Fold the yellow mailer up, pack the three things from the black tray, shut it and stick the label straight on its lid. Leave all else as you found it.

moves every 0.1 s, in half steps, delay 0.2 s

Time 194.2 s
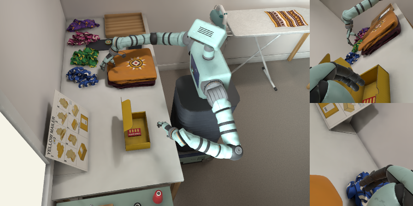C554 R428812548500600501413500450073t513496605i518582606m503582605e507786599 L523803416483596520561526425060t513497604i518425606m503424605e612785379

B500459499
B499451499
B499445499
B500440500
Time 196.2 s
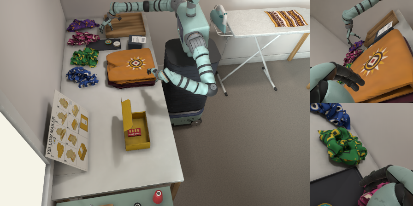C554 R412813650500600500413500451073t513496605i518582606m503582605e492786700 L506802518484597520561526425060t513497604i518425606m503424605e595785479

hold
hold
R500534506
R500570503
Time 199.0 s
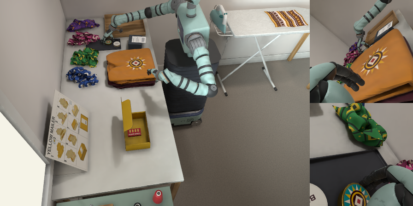C554 R412841651500600500413500451071t513497605i518581606m503581605e497798697 L506802517483597520561526425060t513497604i518425606m503424605e595785479

Rt500503500i500497500m500495500
Rt500504500m500498500
Rt501516499i500491500m500494499
Rt502529495i499483498m500491498
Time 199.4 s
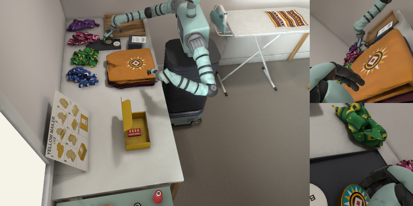C554 R412841651500600500413500451053t513506604i518572605m503571605e497798697 L506802517483597520561526425060t513497604i518425606m503424605e595785479

Rt502531494i499481497m500490498
Rt502532493i499478496m500487498
hold
Rt501530494i500480497m501488498
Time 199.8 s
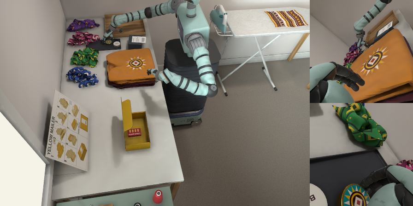C554 R412841651500600500413500451049t513508605i517571605m503570605e497798697 L506802517483597520561526425060t513497604i518425606m503424605e595785479

Rt501527495i500483498m501490498
Rt501524496i500485498m501491498
Rt501521497i500486499m501492499
Rt500519498i500488499
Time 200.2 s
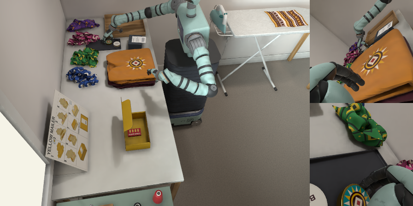C554 R412841651500600500413500451049t513508605i518570605m503569605e497798697 L506802517483597520561526425060t513497604i518425606m503424605e595785479

R502472501t500518498
R502430501m500492499
R503402500t501522496i499486498m500491498
R503394500498500499500t502526496i499483498m500490498
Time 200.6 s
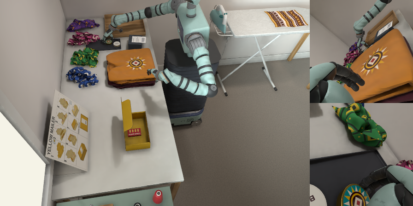C554 R412839651500600500413500451050t513507605i518571606m504570605e497797697 L506802517483597520561526425060t513497604i518425606m503424605e595785479

R510402482t502527495
R525420453i499484498
R537446423500498500500t502526496
R545474404
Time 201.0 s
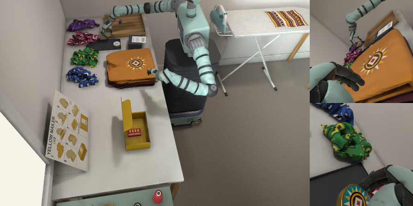C554 R413816648500600500413500451049t513508605i518570605m503569605e493787700 L506802517483597520561526425060t513497604i518425606m503424605e595785479

R551490394500498500500t502523496i499486498m500491498
R554496391t502522497
R551496391498498499500t502521498i500487499m500492499
R551496391498496499500t501520498i500488499
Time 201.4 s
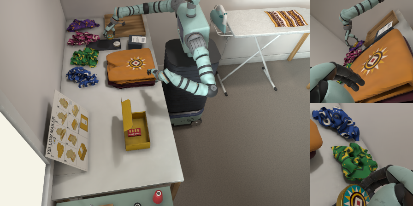C554 R422812629500600500413500450049t513508605i518570605m503569605e490787694 L506802517483597520561526425060t513497604i518425606m503424605e595785479

R553496392m501493499
R553496392t501524496i499486498m501491498
R553496392500498500500t501526496i499484498
R553496392t501526495m500490498
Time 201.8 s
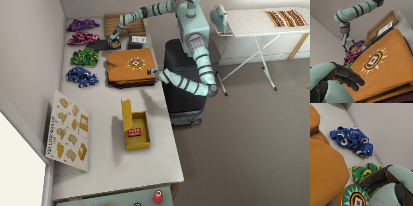C554 R435811602500600500414500449050t513507605i518570605m503569605e485789677 L506803517484597520561526425060t513497604i518425606m503424605e595785479

R553496392499498502500
R553494392
R553494392498498499500t501525496m501491498
R553496392498496499500t501523497i500486499
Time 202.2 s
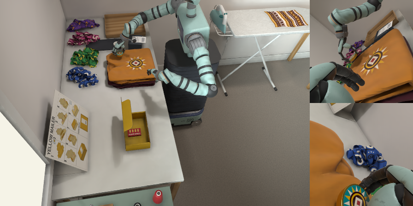C554 R445811581500600501415500448049t513508605i517570605m503569605e484789662 L506803517484597520561526425060t513497604i518425606m503424605e595785479

R551496394t500521498i500487499m501492499
R551496394499498502500t500519498i500489499m500493499
R554496394499498502500t500518498
R554494394t501521497i499488498m500492498e527444407
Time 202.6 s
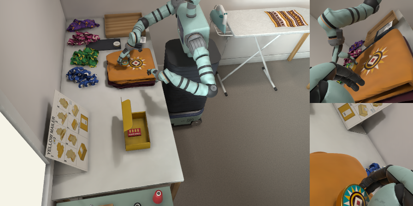C554 R456811557501600501416501446050t513507605i518570605m504569605e487786641 L506803517484597520561526425060t513497604i518425606m503424605e595785479

R542494417497498500500t502525496i499485498m500491498e519436432
R517494465e509466471
hold
Rt501524496
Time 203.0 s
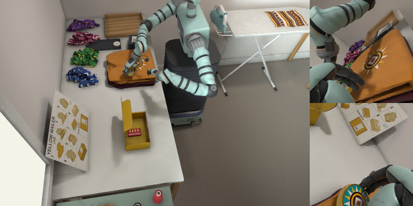C554 R467811535500600501416501445049t513507605i518570605m503569605e493776622 L506803517483597520561526425060t513497604i518425606m503424605e595785479

hold
hold
Rt501523497i500486499
Rt501521497i500487499m501492499 B500505500
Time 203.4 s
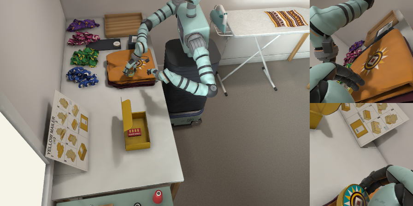C554 R467811534500600500416500445049t513507604i517570605m503569605e493775622 L506802517483597520561526425060t513497604i518425606m503424605e595785479

Ri500488499 B500513500
Rt501520498m501493499 B500522500
R504498493502500501500t500519498 B500531500
B500539500
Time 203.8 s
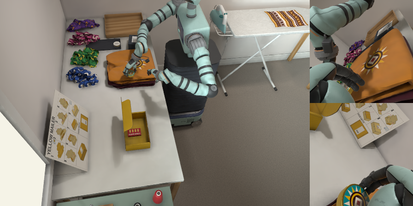C554 R468811532501600499416500445050t513507605i518570605m503569605e493775619 L506802516483597520561526425060t513497604i518425606m503424605e595785477

R503498497t501522497i499487499m500492498 B500546500
Rt502524496i499486498m500491498 B500553500
Ri499485498 B500558500
Rt502525496 B500562500
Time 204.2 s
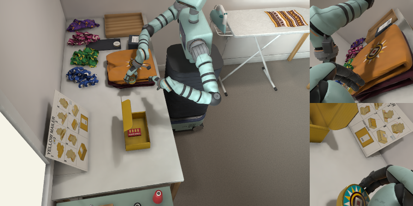C554 R471811515500600500416500445050t512507605i518570605m504569605e496775603 L509802499483597520561526425060t513497604i518425606m503424605e598785461

Rt502524496 B500565500
Rt501523497i500486499 B500567500
Rt501522497i500487499 B500567500
Rt501521498i499488499m500492499 B500565500
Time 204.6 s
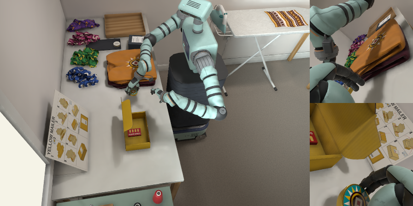C554 R475811489500600500416500445049t513507604i518570605m503569605e500775576 L513803472483597520561526425060t513497604i518425606m503424605e602785434

Rt501520498 B500562500
B500558500
Rt501523496i500486498m501491498 B500554500
Rt502526496i500484498 B500547500
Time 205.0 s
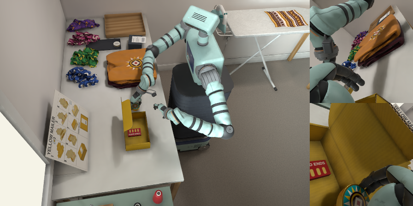C554 R479811460500600500416500445050t513507605i517570605m503569605e505775548 L518803444483597520561526425060t513497604i518425606m503424605e606785406

Rm501490498 B500540500
R502496507 B500532500
Ri499485498m500491498 B500523500
B500514500
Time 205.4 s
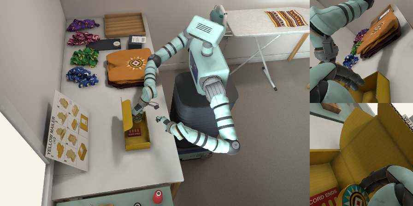C554 R483811439500600500416500445049t513507605i518570605m504569605e508775528 L521803423483597520561526425060t513497604i518425606m503424605e610784385

hold
hold
R500502506 B500500500
R491540495e506494490
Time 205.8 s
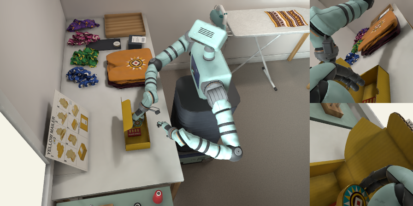C554 R484811433500600500416500445049t513507605i518570605m503569605e509775521 L522803416483597520561526425060t513497604i518425606m503424605e611784378

R482582487500498500500e509490484
R484598491e513496482
R490598499e517506480
R496584505e520508477
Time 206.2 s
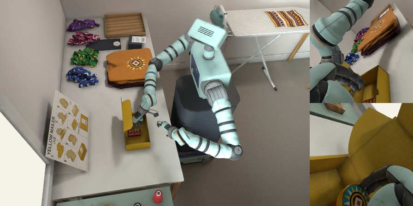C554 R481821432500600500417500445049t513507605i517570605m503569605e510774519 L522802416483597520561526425060t513497604i518425606m503424605e611785378

R499562504e520512480
R500530503
hold
Rt501525496
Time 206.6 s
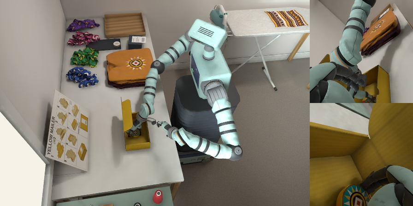C554 R480838431500600500417500444049t513507605i517569605m503568605e513775515 L522802416483597520561526425060t513497604i518425606m503424605e611785378

Rt501523496i500486498
R502512504t501522497i500487499m500492500
R504486511499502502500
R505460522499504502500e469472526
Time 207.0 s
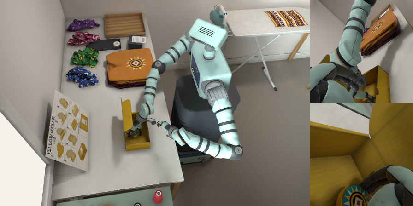C554 R480838431501600500417501444049t513507604i518570605m503569604e514775515 L522802416483597520561526425060t513497604i518425606m503424605e611785378

R504462548499512502500t501520498i499488499e458466543
R506482573500518500500t501519498
R508500580500520500500m501493498
R505512571500518500500t501519498i500489499
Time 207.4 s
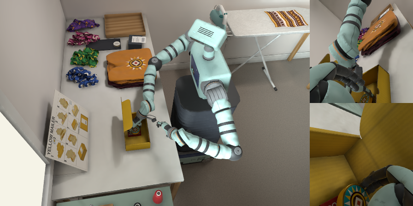C554 R480834436500600500414500448050t513507604i518570605m503569605e508771521 L522803416484597520561526425060t513497604i518425606m503424605e611785378

R503530545501512498500t501521498i500488499
R503540518t501522497i500487498m500492498
R502526504t501523497i500486499
R502506501t501524496i499485498m500491498
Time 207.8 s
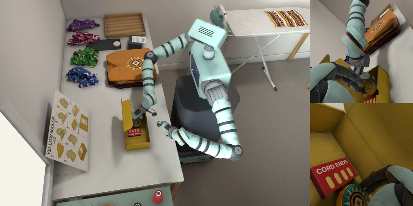C554 R480839450500600499409500459050t513507604i518570605m503569605e502773532 L522802416483597520561526425060t513497604i518425606m503424605e611785378

hold
hold
Rt501518498i500489499m500493499
Rt500506500i500496500m500498500
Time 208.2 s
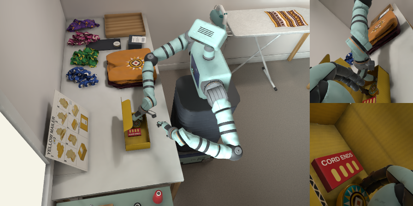C554 R480841450500600500409500460049t513507604i518570605m503569605e503774532 L522802416483597520561526425060t513497604i518425606m503424605e611785378

Rt500499500i500501500m500501500
Rt500499500i500501500m500501500
Rt500499500i500502500m500502500
Rt500498500i500502500m500502500
Rt500495500i500506500m500506500
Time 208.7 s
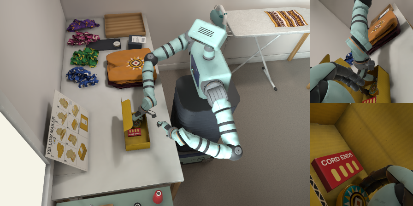C554 R480841450500600500409500460053t513505604i518572605m503570605e503774532 L522802416483597520561526425060t513497604i518425606m503424605e611785378

Rt500492500i500509500m500510500
Rt500494500i500507500m501508500
hold
R503490503
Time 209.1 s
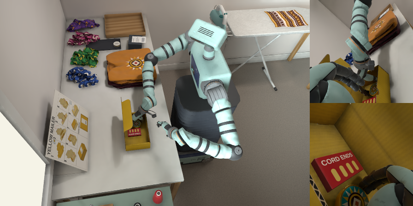C554 R480841450500600500409500460069t513498604i518580606m503580605e503774532 L522802416483597520561526425060t513497604i518425606m503424605e611785378

R505460504m500501500
R508424507e485452508
R509400511e481434513
R512392520500496500500
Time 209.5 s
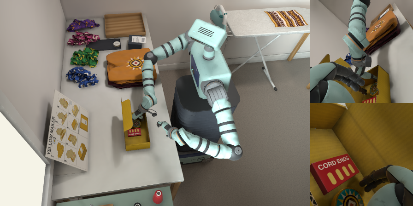C554 R481836450500600499409500459071t513497604i518581605m504581605e502772532 L522803416483597520561526425060t513497604i518425606m503424605e611785378

R506414555503484500500
R499444591501472498500
R490466610501466498500
R485478616501462498500
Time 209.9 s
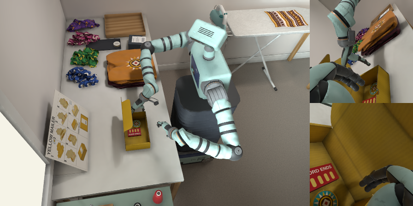C554 R482816458499600500412499452071t513497604i518581605m503581605e496759541 L522803416483597520561526425060t513497604i518425606m503424605e611785378

R479486616501462498500
R472490616501462498500
R465494615501462498500
R459498612501462498500
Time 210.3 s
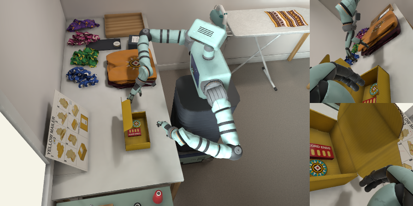C554 R477812486499600500432499427071t513497604i518581605m503581605e494757577 L522802416483597520561526425060t513497604i518425606m503424605e611785378

R455500611501464498500
R453498610498468499500
R449498609498470499500
R447498608500472500500
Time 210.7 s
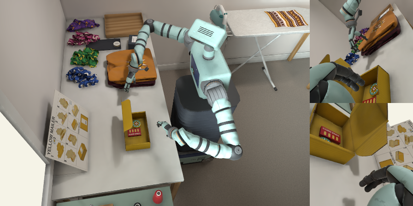C554 R468812507500600500451500413071t513497604i518581605m503581605e499756594 L522802416483597520561526425060t513497604i518425606m503424605e611785378

R447498605500472500500
R447498605500472500500
R447498605502474501500
R452498596502476501500
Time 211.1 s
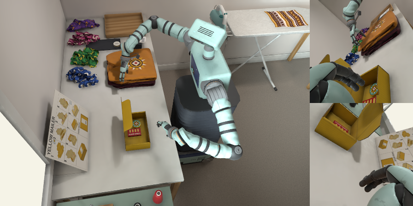C554 R456812529500600499471499404071t513497604i518581605m503581605e507757607 L522802416483597520561526425060t513497604i518425606m503424605e611785378

R471498559500484500500
R492498519
hold
hold
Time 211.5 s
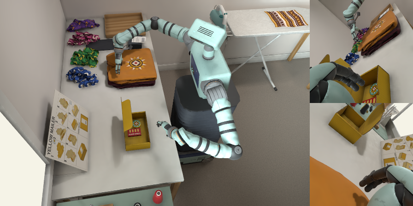C554 R447812546500600499485499401071t513497604i518581605m503581605e509761609 L522802417483597520561526425060t513497604i518425606m503424605e611785378

R503496500
hold
B500495500
B500486500
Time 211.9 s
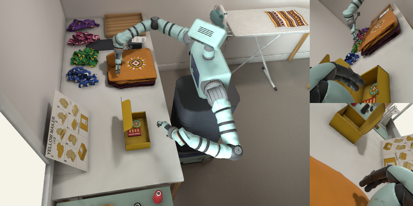C554 R447812545500600499485499401071t513497604i518581605m503581605e509761609 L522802416483597520561526425060t513497604i518425606m503424605e611785378

R500498506500500500500 B500477500
B500468500
B500459500
B500451501
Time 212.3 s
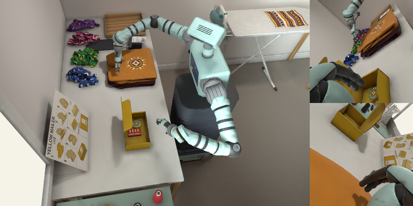C554 R446812552500600500485500401071t513497604i518581605m503581605e508761615 L521803423483597520561526425060t513497604i518425606m503424605e610785384

B500446501
B500440500
B501436500
B501433500
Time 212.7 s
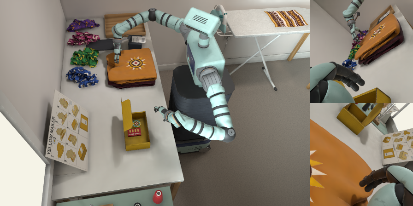C554 R442812577500600500485500401071t513497604i518581605m503581605e503761642 L517803448483597520561526425060t513497604i518425606m503424605e606785411

B500432500
B500432500
B500433501
B500436501
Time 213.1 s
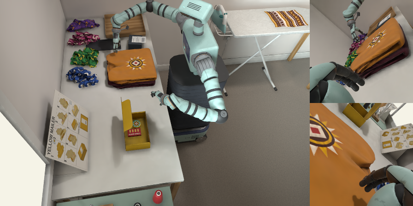C554 R437812603500600500485500401071t513497604i518581605m503581605e499761663 L513802474484597520561526425060t513497604i518425606m503424605e602785432

B500441500
B500446500
B500453500
B500461500
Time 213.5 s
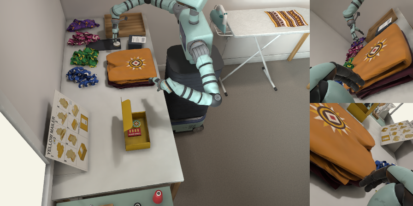C554 R433812630500600499485499401071t513497604i518581605m503581605e495761691 L509802502483597520561526425060t513497604i518425606m503424605e598785460

B500470500
B500479500
B500488500
hold
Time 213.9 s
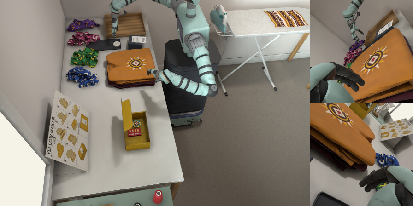C554 R430812646500600499485499401071t513497604i518581605m503581605e492761708 L506802517483597519561526425060t513497604i518425606m503424605e595785478

hold
hold
hold
hold
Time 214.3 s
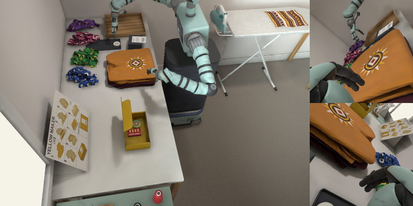C554 R430812647500600500485500401071t513497604i518581605m503581605e491761711 L506803518483597520561526425060t513497604i518425606m503424605e595785481

hold
hold
hold
R503534497
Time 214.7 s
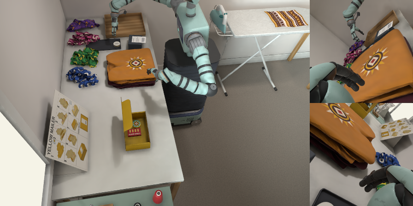C554 R430812647500600500485500401071t513497604i518581605m503581605e491761711 L506802519483597520561526425060t513497604i518425606m503424605e595785481

R502572494
R502586494
R502578494
R503546497
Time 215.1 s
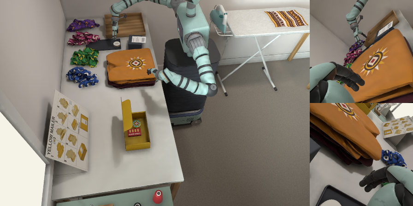C554 R430823646500600500485500401071t513497604i518581605m503581605e491765710 L506802518483597520561526425060t513497604i518425606m503424605e595785480

R504514498
R503498500
R502496501502500501500
R502496501
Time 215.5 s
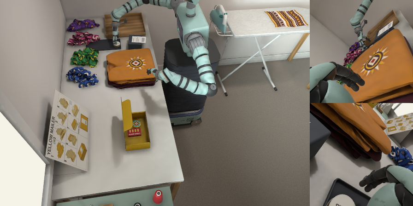C554 R431831645500600500485500401071t513497604i518581605m503581605e491772708 L506802518483597520561526425060t513497604i518425606m503424605e595785480

hold
R502500501
R502516501
R500534503
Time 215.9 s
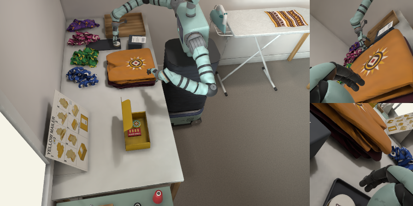C554 R430832645500600500485500401071t513497604i518581605m503581605e491772708 L506802518483597520561526425060t513497604i518425606m503424605e595785480

R500542503
R502538501
R502522501
hold
